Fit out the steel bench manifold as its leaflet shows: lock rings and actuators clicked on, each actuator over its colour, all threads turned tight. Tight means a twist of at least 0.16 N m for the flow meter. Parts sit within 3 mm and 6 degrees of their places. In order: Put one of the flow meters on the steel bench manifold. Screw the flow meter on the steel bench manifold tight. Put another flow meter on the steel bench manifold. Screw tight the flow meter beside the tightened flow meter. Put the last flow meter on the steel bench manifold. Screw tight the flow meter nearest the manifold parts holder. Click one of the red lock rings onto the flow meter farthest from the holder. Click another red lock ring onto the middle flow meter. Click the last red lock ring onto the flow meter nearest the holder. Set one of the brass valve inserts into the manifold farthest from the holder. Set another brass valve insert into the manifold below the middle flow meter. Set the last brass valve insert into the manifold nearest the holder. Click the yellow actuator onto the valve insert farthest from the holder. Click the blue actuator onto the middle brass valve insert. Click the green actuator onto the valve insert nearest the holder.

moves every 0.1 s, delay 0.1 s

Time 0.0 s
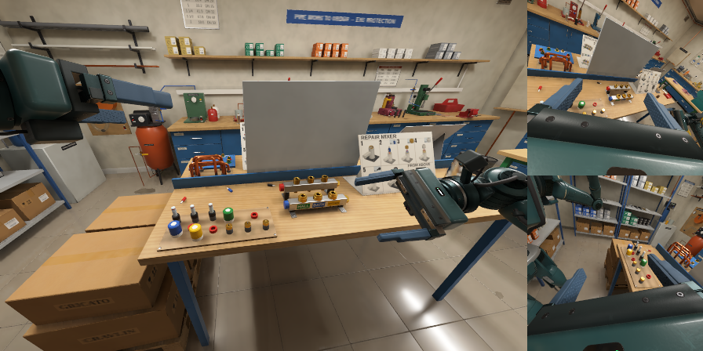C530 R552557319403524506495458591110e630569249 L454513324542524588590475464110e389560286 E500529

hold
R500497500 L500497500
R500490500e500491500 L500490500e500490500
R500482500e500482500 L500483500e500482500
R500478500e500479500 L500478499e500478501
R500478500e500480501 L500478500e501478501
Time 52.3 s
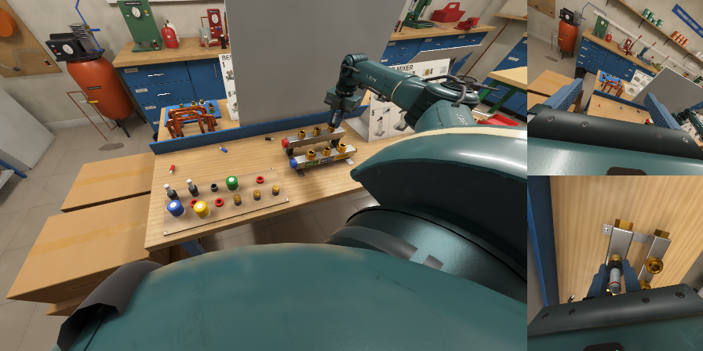C550 R572605405500600500554500416026e588546331 L406504283484524596594475522110e375552214 E465550

R497499498499541502500
R497499498499536501500
R498499499500532501500
R499499499500527501500
R499499499500522501500
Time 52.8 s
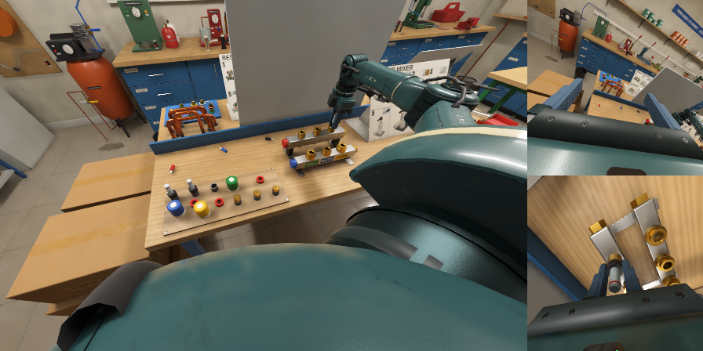C550 R571605405499600500494500400026e588546331 L406504283484524596594475522110e375552214 E465550

R500499499500513500500
R501499499500505500500
hold
hold
R500499499500500500500
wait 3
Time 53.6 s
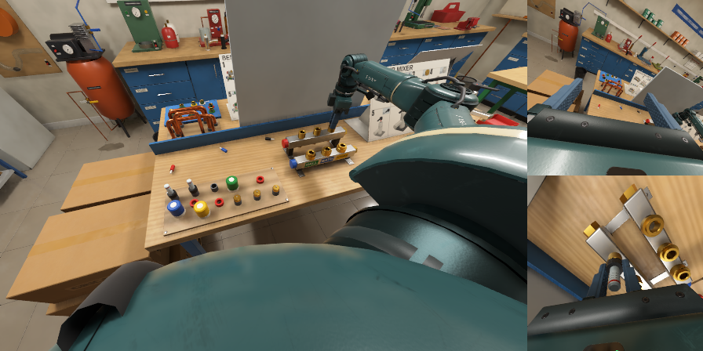C550 R571605405499600500483500401026e588546331 L406504283484524596594475522110e375552214 E465550

R501499499500500500510
hold
hold
hold
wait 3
R500488500500501500506
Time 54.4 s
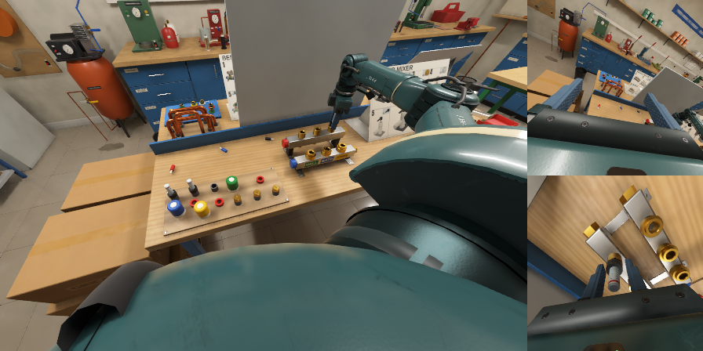C550 R571605405499600500483500401036e588546331 L406504283484524596594475522110e375552215 E465550

R500474499
R497463497500498500500
R491459495501494500500
R476468489503488499500
R462481482505482498500
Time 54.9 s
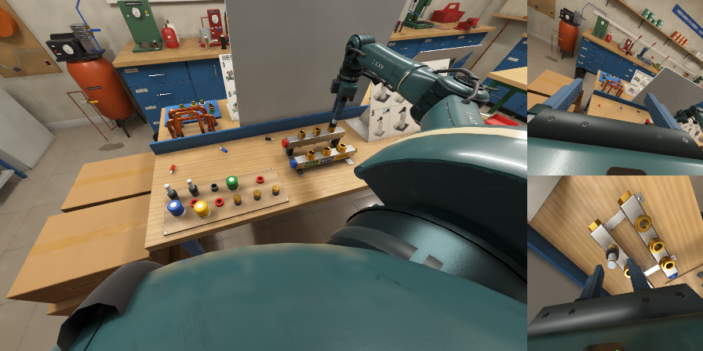C550 R568588403499600502489502401042e590542330 L406504283484524596594475522110e375552215 E465550

R457493480507477498500
R458500480509474498500
R457504480509472497500
R457505481509473497500
R456506481509473497500
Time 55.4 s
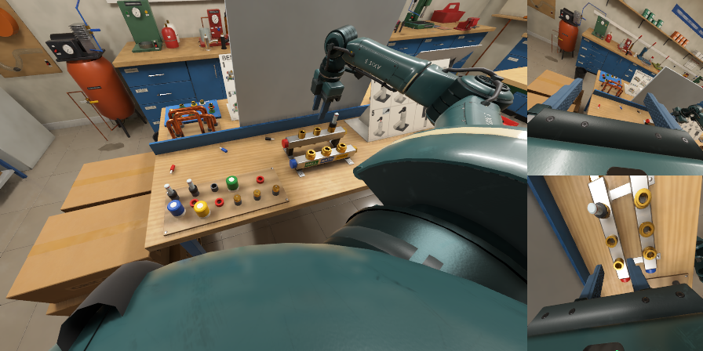C550 R545586393500598517535516408042e594542327 L406504283484524596594475522110e375552215 E465550

R457506480508473497500
R456505479507473497500
R455505479506472496500
R454506478506472496500e486504510
R454506478505472496500e482504512
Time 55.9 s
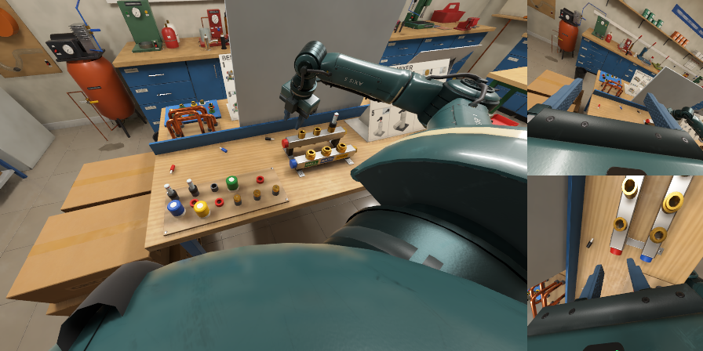C550 R520589381494595530577523441042e589544330 L406504283484524596594475522110e375552215 E465550

R454505477503472496500e477506514
R454505477502472495500e473507515
R454506477501472495500e470506515
R455506476499472494500
R456506476498473494500
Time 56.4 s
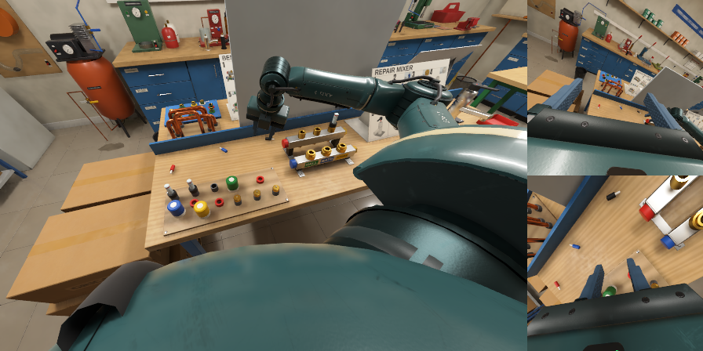C550 R495592369487595529598517490042e574548338 L406504283484524596594475522110e375552215 E465550

R456506476497473494500
R457506476496473493500
R458506476495473492500
R458505476495473492500
R459506476495473492500
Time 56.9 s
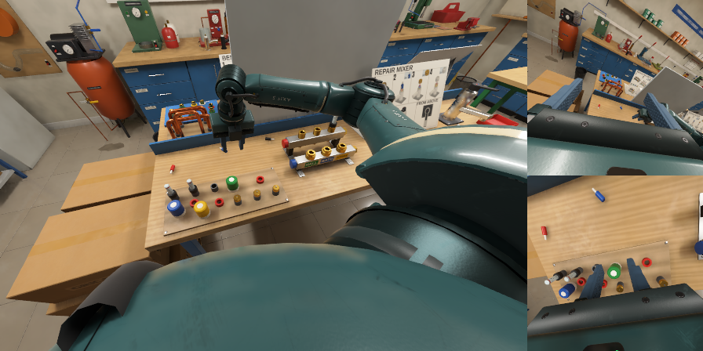C550 R471596355489598514591505540042e550550344 L406504283484524596594475522110e375552215 E465550

R460505477495474493500
R460506477495474493500
R460507477495476494500
R461508478496480495500
R468511483498487497500
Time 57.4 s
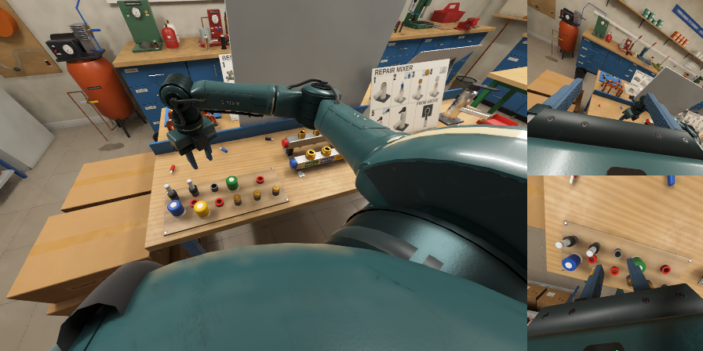C550 R449599343498600501563500578042e523550341 L406504283484524596594475522110e375552215 E465550

R476514488499492499500
R488515493
R496514498500499500500
R500509500
hold
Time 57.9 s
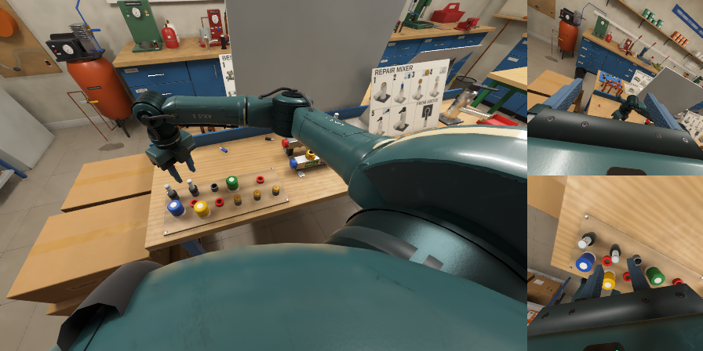C550 R441606338501600500554500584042e516553338 L406504283484524596594475522110e375552215 E465550

R500501500
hold
hold
hold
R500507500
R500515500501499501500
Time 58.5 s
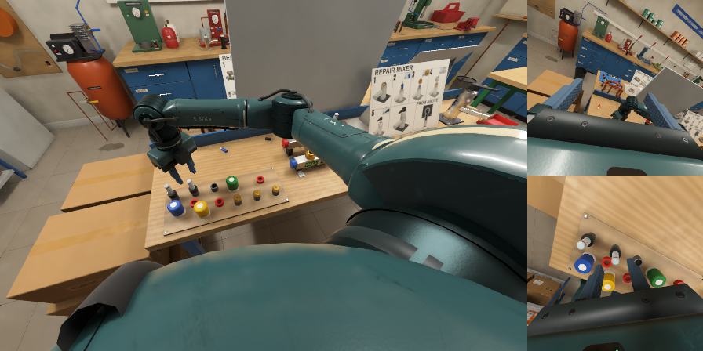C550 R441608338501600500554500584042e516554338 L406504283484524596594475522110e375552215 E465550

R500524500
R500529501500500500500
R500529500
R499523500
R500516500
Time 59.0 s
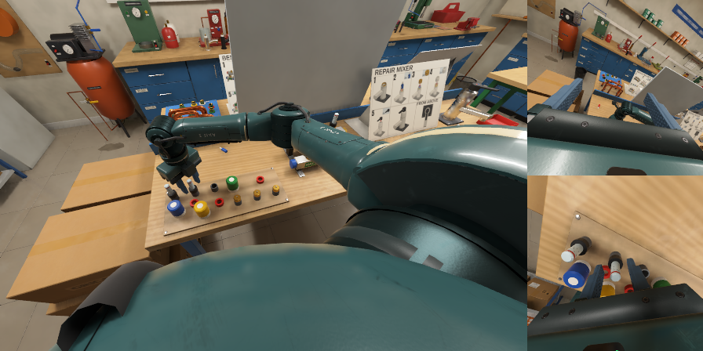C550 R440622338500600500553500585042e515560336 L406504283484524596594475522110e375552215 E465550

R500510500
R500505500
hold
R500500501
R500500501500500500460
R500500500500500500460
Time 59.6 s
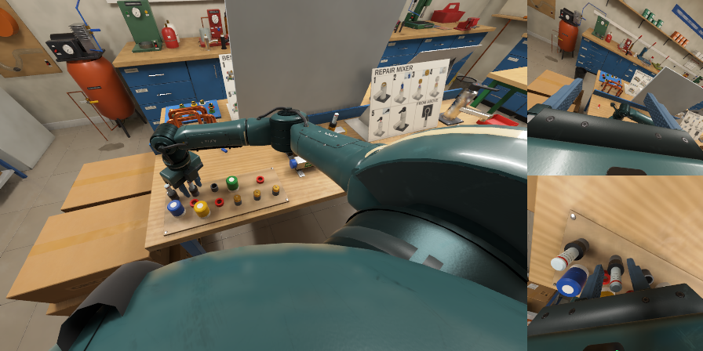C550 R440624338500600500553500585042e515561335 L406504283484524596594475522110e375552215 E465550

R500500500500500500460
hold
hold
hold
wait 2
R500487500
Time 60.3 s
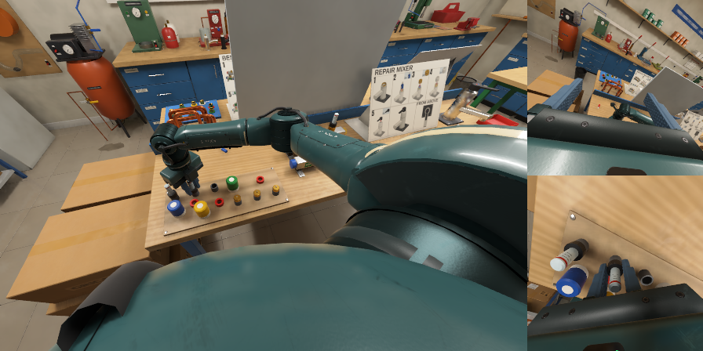C550 R440624338500600500553500585025e515561335 L406504283484524596594475522110e375552215 E465550

R502475501
R511468506500497500500
R523468511500492500500
R535475518500486500500
R542484523500480500500
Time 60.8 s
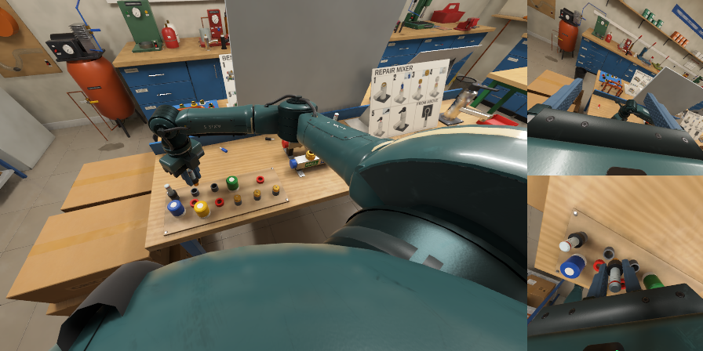C550 R447610342500600501546500589025e525554341 L406504283484524596594475522110e375552215 E465550

R546489526500476500500
R547491525500475500500
R547492525500474499500
R547492525500474499500
R547492525500474500500
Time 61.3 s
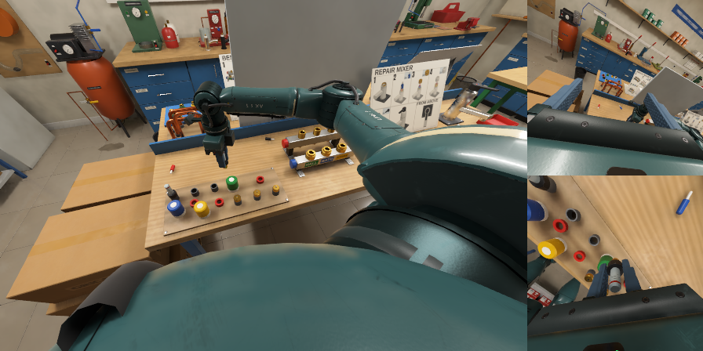C550 R473605356500600500502500600025e550550344 L406504283484524596594475522110e375552215 E465550

R547492525500475500500
R546492525500475500500
R546492525500474500500
R547492526500474499500
R547492526500474499500
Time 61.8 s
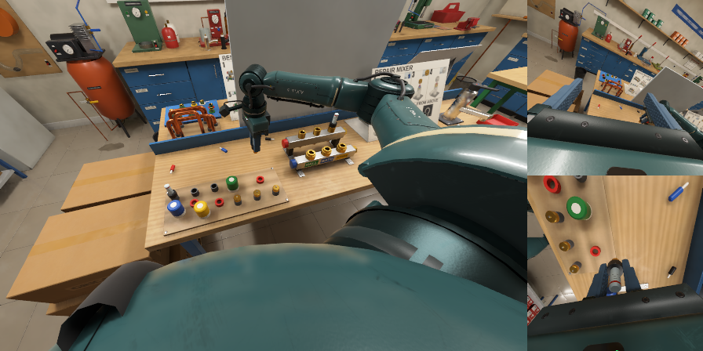C550 R499600369499600499455500589025e571546340 L406504283484524596594475522110e375552215 E465550

R547492525500474500500
R547492525500474500500
R547492526501474500500
R547492525501474500500
R547492525500474499500
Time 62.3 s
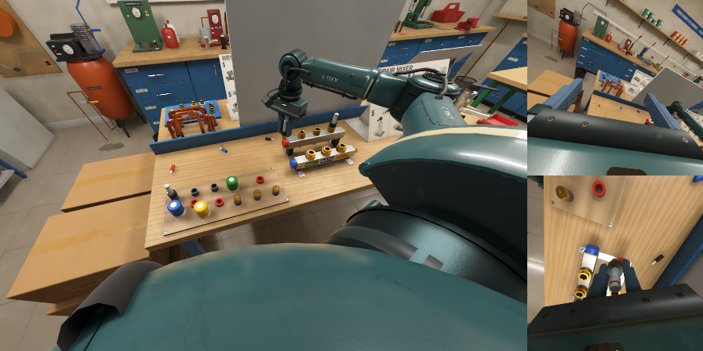C550 R525596384499600499418499557025e584543334 L406504283484524596594475522110e375552215 E465550

R547492525500474499500
R544494524501477499500
R542496523501480499500
R536500519500486500500
R528504515500492500500
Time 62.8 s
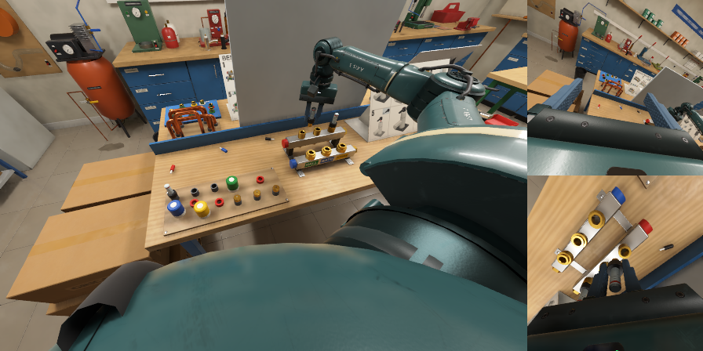C550 R549593397499600499402500518025e587542332 L406504283484524596594475522110e375552215 E465550

R516509509501496499500
R506511504
R501508501500499500500e500499500
Re500497500
hold
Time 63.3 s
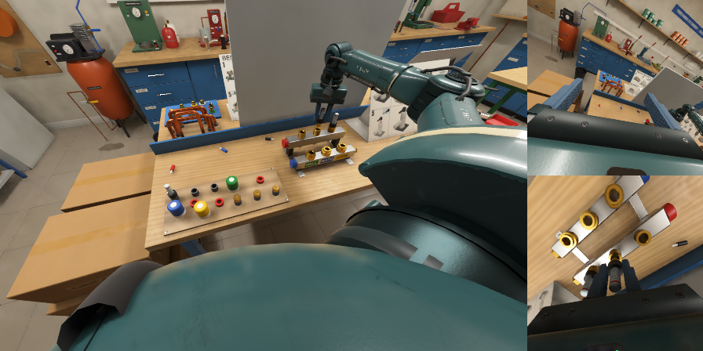C550 R555597400500600499401500512025e587542332 L406504283484524596594475522110e375552215 E465550

R500500500
hold
hold
R500503499
R500506499
R501508500
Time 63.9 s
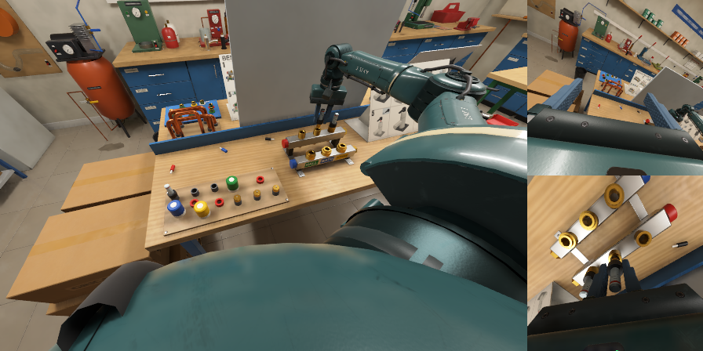C550 R555598400499600499401500512025e587542332 L406504283484524596594475522110e375552215 E465550

R500509500
R500510500
R500510500
R500508500
R500505500
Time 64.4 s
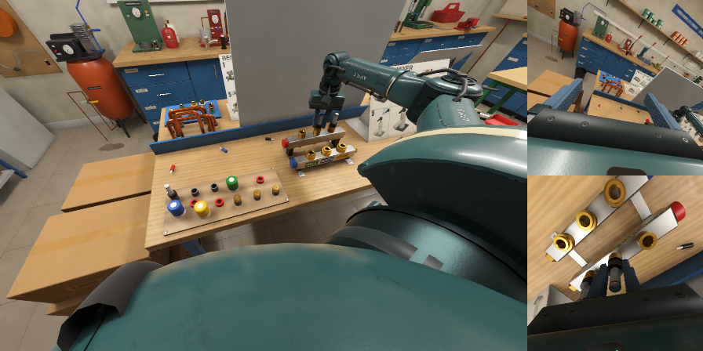C550 R555603400499600499401500512025e587543332 L406504283484524596594475522110e375552215 E465550

R500503500
R500502499
hold
hold
R500500500
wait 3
R500501500500507500500
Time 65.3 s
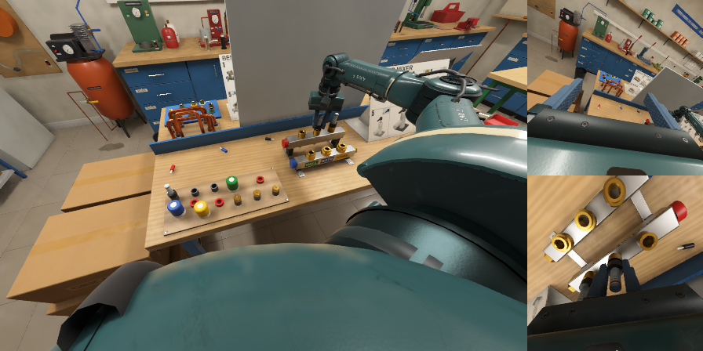C550 R555603400500600499401500512025e587543332 L406504283484524596594475522110e375552215 E465550

R500502499500515500500
R499502499500527500500
R499502500500537500500
R499502500500546500500
R499502500500553500500
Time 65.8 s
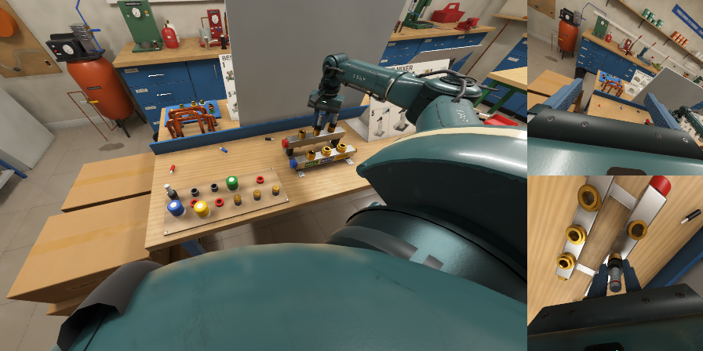C550 R555604400500600499423500564025e587544332 L406504283484524596594475522110e375552215 E465550

R499502500500555500500
R499502500500555500500
R499502500500555500500
R499502501500555500500
R499502501500555501500
